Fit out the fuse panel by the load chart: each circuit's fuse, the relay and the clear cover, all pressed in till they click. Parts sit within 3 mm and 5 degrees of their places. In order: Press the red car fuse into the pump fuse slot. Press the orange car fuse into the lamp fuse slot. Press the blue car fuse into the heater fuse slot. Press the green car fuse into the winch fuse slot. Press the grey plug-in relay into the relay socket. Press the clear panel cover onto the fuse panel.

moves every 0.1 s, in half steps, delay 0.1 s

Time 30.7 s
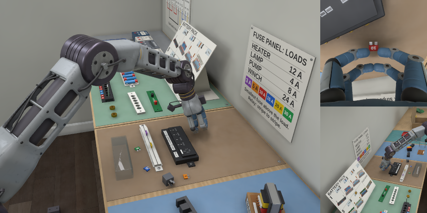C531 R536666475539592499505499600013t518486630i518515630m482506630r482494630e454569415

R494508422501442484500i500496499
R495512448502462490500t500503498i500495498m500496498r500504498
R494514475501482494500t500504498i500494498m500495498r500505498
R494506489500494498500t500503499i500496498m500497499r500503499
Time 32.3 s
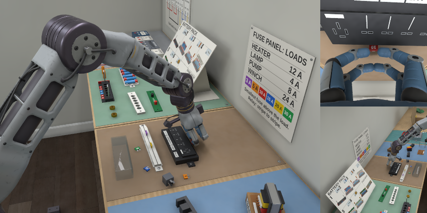C531 R530665459531594510468500595013t518486631i518515631m482506630r482494630e451554400

R498476498
R495476495
R484482485
R470490472
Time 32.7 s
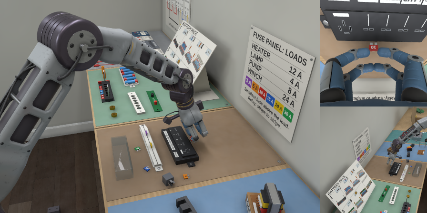C531 R529661459531594511468500595013t518486631i518515631m482506630r482494630e450552398

R467498470
R478502478
R490504490500500502500
R495500495
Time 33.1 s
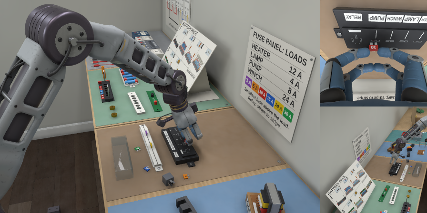C531 R524660454531594511468500595013t518486631i518515631m482506630r482494630e446547395

hold
R500500500
hold
hold
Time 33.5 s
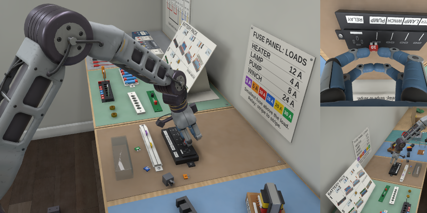C531 R523660453531595511468500595013t518486631i518515631m482506630r482494630e446547395

hold
R498498498504502487500
R494496497507504475500
R490494498510504469500
R490496500509504471500
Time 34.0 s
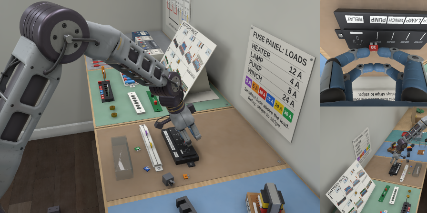C531 R523660453539591512469500595013t518486631i518515631m482506630r482494630e443545394

R490496500509502473500
R492498501508502477500
R492498501508502479500
R494498499506504477500
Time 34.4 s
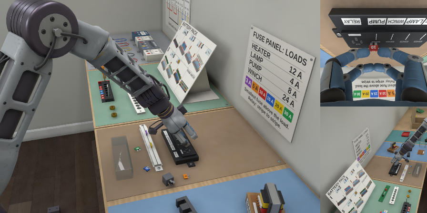C531 R522659453556581517471500596013t518486631i518515631m482506630r482494630e439542393

R496498499505504481500
hold
R500498502501500496500
hold
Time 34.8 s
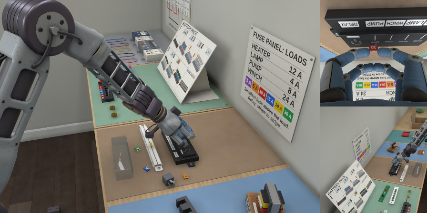C531 R521658453565573519473500596013t518486631i518515631m482506630r482494630e437542394

R500500500
hold
hold
R502498500499504504500
R500498500499506508500
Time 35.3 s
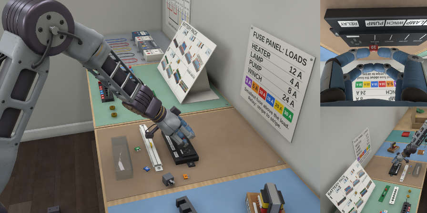C531 R521658453566573519473500596013t518486631i518515631m482506630r482494630e437542395

R500504500
R500510500
hold
hold
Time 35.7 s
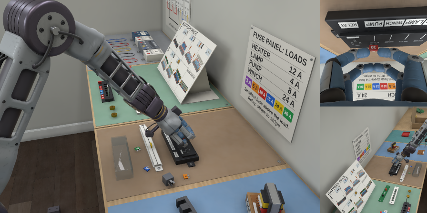C531 R521659453564575516475500597013t518486631i518515631m482506630r482494630e437542395

hold
R500498500
R500494500
R500490500
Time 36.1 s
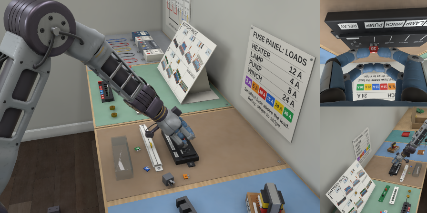C531 R521659453564575516475500597013t518486631i518515631m482506630r482494630e437543395

R500490500
hold
hold
R500498500
hold
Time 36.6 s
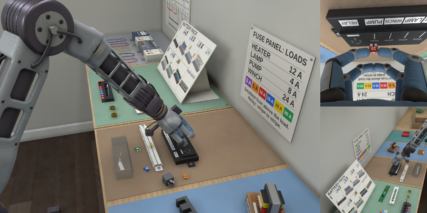C531 R521658453564575516475500597013t518486631i518515631m482506630r482494630e437542394

hold
hold
R500502500501500496500
R498504502502500490500
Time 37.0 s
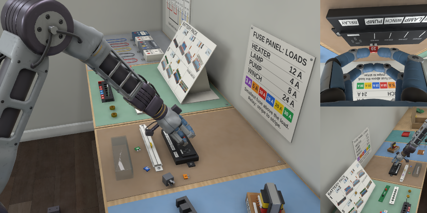C531 R521657453564575516475500597013t518486631i518515631m482506630r482494630e436542394

R496504501502498486500
R494504501504498489500
R496508501503498492500
R498514502
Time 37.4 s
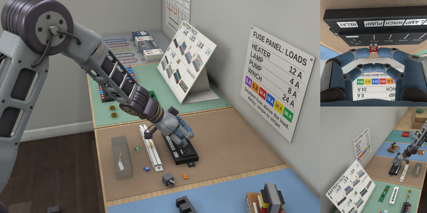C531 R520658453570569519474500597013t518486631i518515631m482506630r482494630e436542395

hold
hold
hold
R500496498497502508500
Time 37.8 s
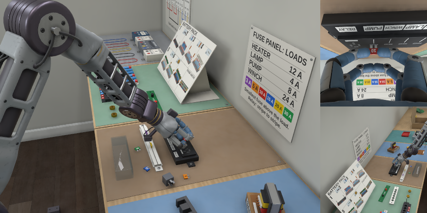C531 R520660454570569519474500596012t518486630i518515630m482506630r482494630e437543396

R500492500496500513500
R500496502
R500506502499500504500
hold
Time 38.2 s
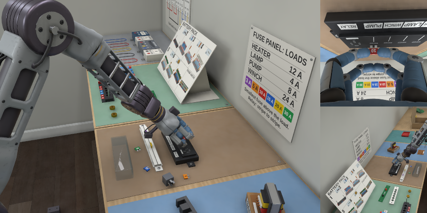C531 R520659453566573518474500596012t518486630i518515630m482506630r482494630e436542395

hold
R500500500
hold
R500502500500500502500
R502502498498500510500
R504500499495500517500
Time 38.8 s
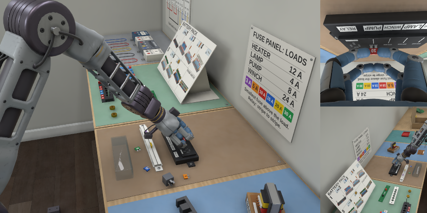C531 R520660454565574517474500597012t518486630i518515630m482506630r482494630e437543396

R504498499494500523500
R504500503493500525500
R504502501493500527500
R502502500493500529500
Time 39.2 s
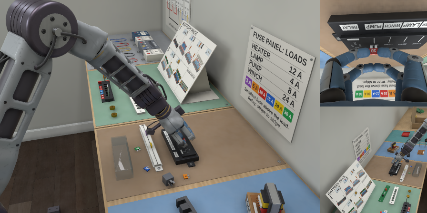C531 R521660453554583514475500597012t518487630i518515630m482506630r482494630e439543395

R502502500492498531500
R502504502490498535500
R504506501488500545500
R504504503487500552500
